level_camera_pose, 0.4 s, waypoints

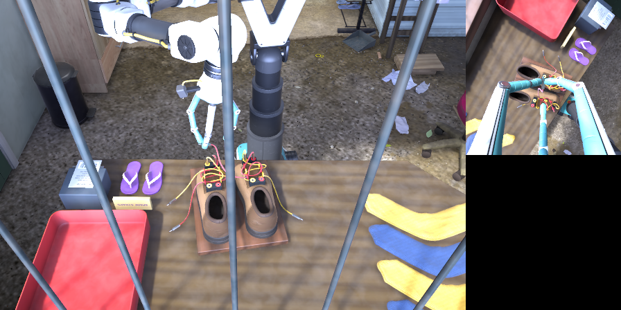R -83 719 736, -19 98 -6, -1 6 100, 39, tips 0 -10 199, 7 4 200, -52 30 200. Base. Camera 1835, -1 72 69, 100 2 0
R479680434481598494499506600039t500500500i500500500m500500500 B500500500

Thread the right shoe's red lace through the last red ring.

R502682429481598498451492587024t500505498i494493497
